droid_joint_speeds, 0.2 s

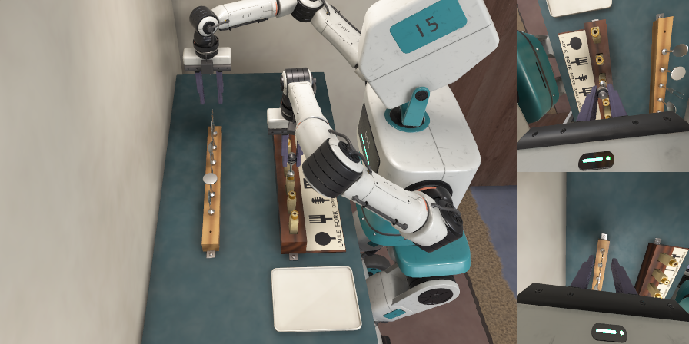R joints 126 37 -123 71 -61 91 -64, 542 -302 179, 0 0 -100, -100 0 0, 42. L joints 130 5 -100 99 -50 80 -3, 322 -45 178, -1 1 -100, 100 1 -1, 24. Torso joints 256. Base. Camera 438 804 1106, -2 -66 -75, -100 3 0

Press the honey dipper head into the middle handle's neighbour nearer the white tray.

[0.00, 0.00, 0.00, -0.01, 0.00, 0.01, -0.01, 0.77, -0.01, 0.03, 0.00, 0.01, -0.01, -0.03, -0.01, 0.67, 0.000, 0.000, 0.000, 0.00]
